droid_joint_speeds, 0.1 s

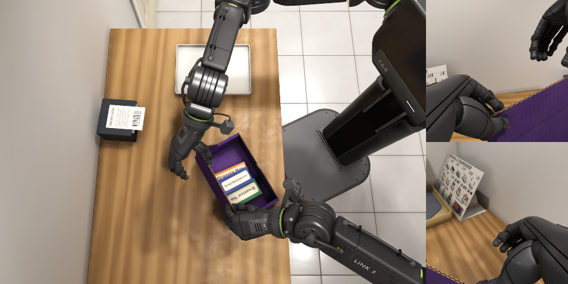R joints 85 30 -77 82 76 -57 59, 640 -35 317, -9 50 -86, 100 7 -7, 50, tips 13 8 105, 18 71 105, 3 71 105, -10 71 102, -23 73 92. L joints 84 47 -89 105 48 -41 81, 604 80 274, 16 -49 -86, -98 4 -20, 0, tips 14 -35 104, 19 -45 105, 2 -43 105, -10 -41 102, -23 -42 92. Torso joints 841. Base. Camera 666 109 1056, -11 -24 -96, -90 43 0

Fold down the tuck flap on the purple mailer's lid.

[0.10, -0.16, -0.14, -0.09, 0.00, 0.06, 0.12, 0.38, 0.000, 0.000, 0.000, 0.000, 0.000, 0.000, 0.000, 0.000, 0.000, 0.000, 0.000, 0.000, 0.000, 0.000, 0.000, -0.84, 0.15, 0.42, 0.42, -2.02, 0.00, 0.72, 1.00, -0.025, 0.000, 0.004, 0.002, 0.011, -0.003, 0.000, 0.000, 0.000, 0.000, 0.000, 0.000, 0.000, 0.000, 0.000, -0.025, 0.000, 0.000, 0.00]
